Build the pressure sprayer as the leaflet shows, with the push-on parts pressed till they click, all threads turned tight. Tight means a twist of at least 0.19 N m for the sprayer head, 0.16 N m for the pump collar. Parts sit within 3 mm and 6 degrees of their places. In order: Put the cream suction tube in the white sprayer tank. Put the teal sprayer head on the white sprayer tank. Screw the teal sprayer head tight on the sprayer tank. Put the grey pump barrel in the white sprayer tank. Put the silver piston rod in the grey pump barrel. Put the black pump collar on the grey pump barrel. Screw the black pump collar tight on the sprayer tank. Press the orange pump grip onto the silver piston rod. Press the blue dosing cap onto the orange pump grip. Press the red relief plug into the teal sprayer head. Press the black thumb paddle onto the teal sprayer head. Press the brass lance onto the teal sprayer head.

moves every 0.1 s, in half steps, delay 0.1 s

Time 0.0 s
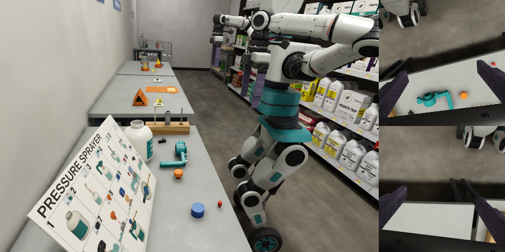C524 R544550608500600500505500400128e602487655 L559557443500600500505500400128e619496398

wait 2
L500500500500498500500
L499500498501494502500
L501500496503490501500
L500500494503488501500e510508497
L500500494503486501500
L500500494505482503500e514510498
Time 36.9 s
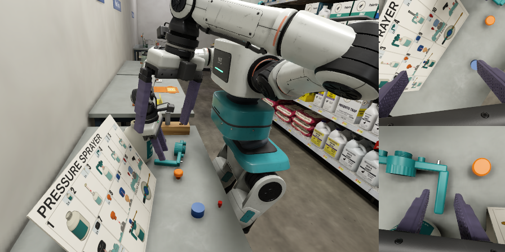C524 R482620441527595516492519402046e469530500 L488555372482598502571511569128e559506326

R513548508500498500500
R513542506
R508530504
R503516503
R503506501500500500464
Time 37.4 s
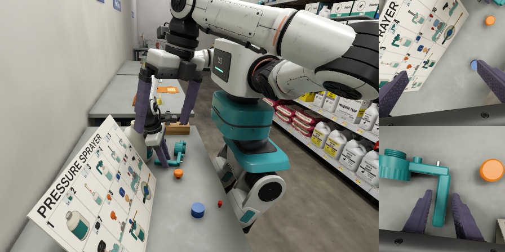C524 R485630442527595517493519402036e469535500 L488555372482598502571512569128e559505326

hold
R500500500
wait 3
R500478500500502500500 L500500500500500500460
R503452501498504501500 L500500500500500500460
R511426501492510501500 L500500500500500500460
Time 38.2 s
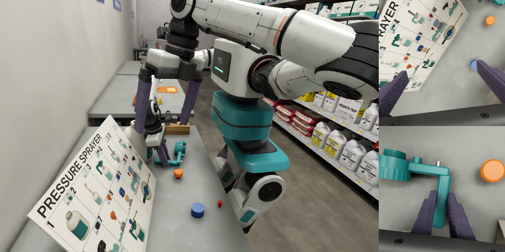C524 R485629443527595516493519402021e469535500 L488555372482598502571511569128e559505326

R523406501485520499500
R529388505476534497500 L500500500500500500460
R528376508471542495500e500436616 L499500504500498500524
R516370510468546492500e512444628 L494500521506492500500
R499370511466548486500e525462635 L486502542515484499531
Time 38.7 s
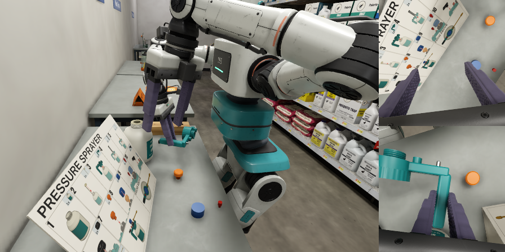C524 R491602443528596493469502405021e467519521 L488555372482598503571511570084e558505326

R467382515465550482500 L478504568525472498500
R433398515464550480500 L470506590531464498488
R401430511463548476500 L465504606537460496500
R380462505462546474500 L462502615542456493464e457474518
R370490500462544473500 L459502620545454490500e454474521
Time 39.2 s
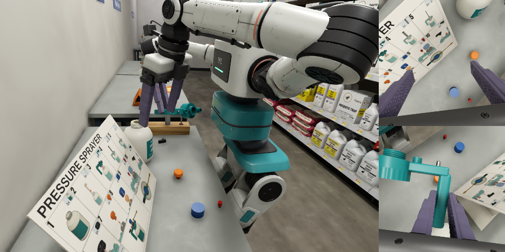C524 R478573447529581449429482432021e476518555 L481556392480596520549492587100e550501328

R370508496461542471500 L459504620544456488500e449480523
R380520493463538470500 L461504620545458483500e445484526
R394526492468532473500 L462508615544460481500
R424522491476522478500 L466514602540464481500
R451516493483514487500 L473516585534470483500
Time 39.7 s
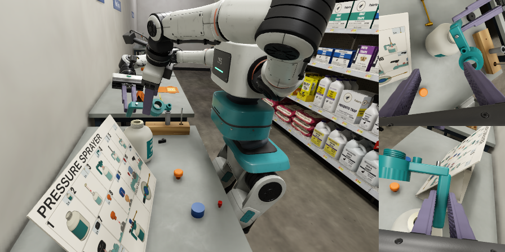C524 R445575446522550416406489468021e479536560 L471558424479585548508452588080e536495336

R477508495491508492500 L480518561527478487500
L488518540518484490500
L494512519511492494500
hold
L500498500501500502500
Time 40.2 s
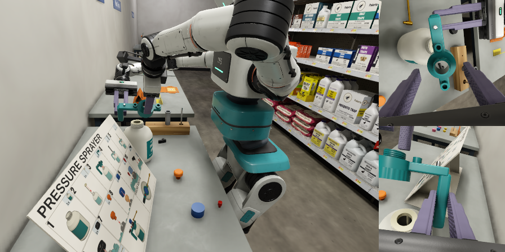C524 R439577445520542411403493475021e479542558 L466562439479576561485435575080e526497340

L502498499
hold
hold
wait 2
R501498497
hold
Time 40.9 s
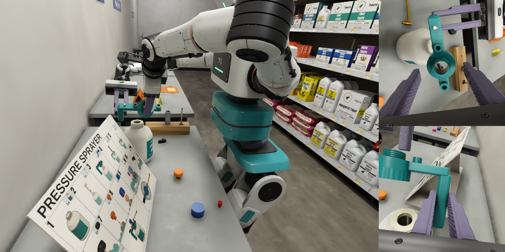C524 R439577445520542411403493475021e479542558 L466562439478576562486435575080e527497339

hold
hold
L497516509499500498497
L492530520
L490538526
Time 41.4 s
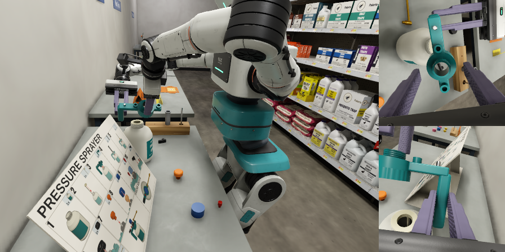C524 R439577445520542411403493475021e479541558 L465564440479576561485435575080e526497340

L490538528
L492532526
L494522519
L497512509
L499504503500500500460
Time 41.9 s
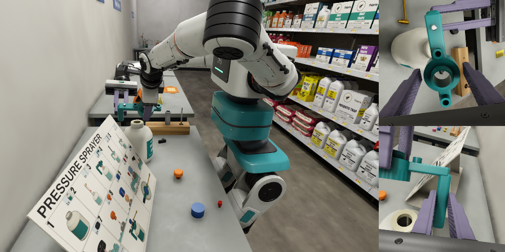C524 R439577445520542411403493475021e479541558 L463572446479576561485436575077e518497346

L500500500500500500460
L500500500500500500460
L500500500500500500490
L500500500500500500490
L500500500500500500490
hold
hold
hold
hold
R500500500500500500517
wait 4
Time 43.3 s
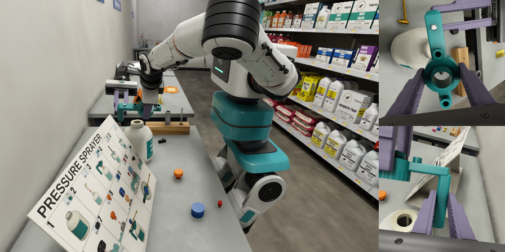C524 R439577445520542411403493475025e479541558 L463573446479576561485435575061e517497346

hold
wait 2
R497492518
R493482536
R489476550e512484523 L500500500
R487476557e515482527 L498500501498502501500
